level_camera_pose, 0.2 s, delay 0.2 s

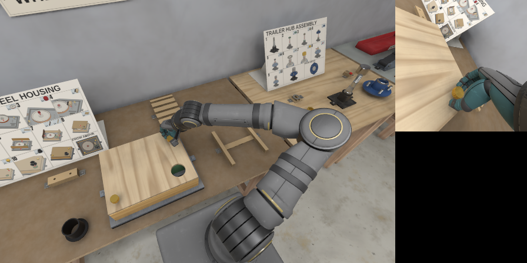R -103 580 436, 1 100 -1, -78 1 63, 30, tips 13 18 105, 18 61 106, 3 60 105. Base. Camera 1484, 0 78 63, 100 0 0
R474645359501600499422501563030t500500500i500500500m500500500 B500500500

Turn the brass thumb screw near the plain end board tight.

R474645359500600500405500467030
